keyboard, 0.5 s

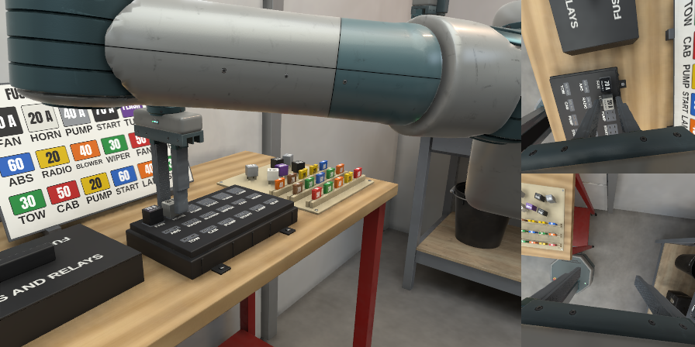R 450 57 1204, 0 100 0, 65 0 76, 128. L -158 283 706, 0 100 0, -77 0 63, 36. Base. Camera 1212, 0 31 95, 100 -1 0

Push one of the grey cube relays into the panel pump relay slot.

L> d25 r60 w58
